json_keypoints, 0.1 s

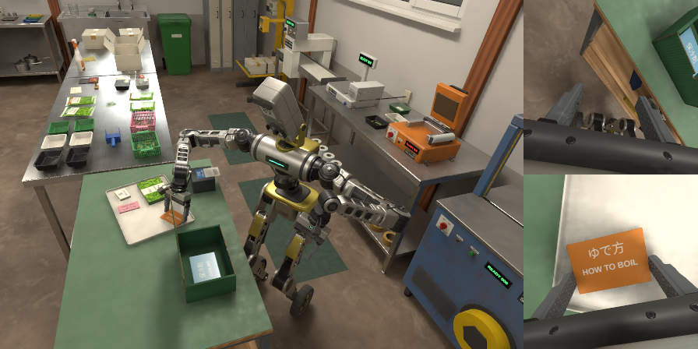R 432 -306 869, 28 2 -96, 6 -100 0, 99. L 384 288 1018, 37 -20 -91, 7 -97 24, 72. Base. Camera 1107 605 1880, -67 -46 -58, -59 80 5
{"right": {"points": [398.9, -308.1, 984.4, 428.3, -246.6, 869.0, 435.8, -365.6, 869.1]}, "left": {"points": [339.4, 311.4, 1127.1, 387.5, 243.1, 1029.4, 380.6, 332.1, 1007.1]}, "base": [0.0, 0.0, 0.000]}

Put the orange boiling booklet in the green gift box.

{"right": {"points": [398.4, -306.6, 1001.3, 428.0, -246.5, 885.9, 435.5, -362.9, 886.1]}, "left": {"points": [339.6, 311.3, 1127.3, 387.7, 243.0, 1029.7, 380.8, 332.0, 1007.4]}}
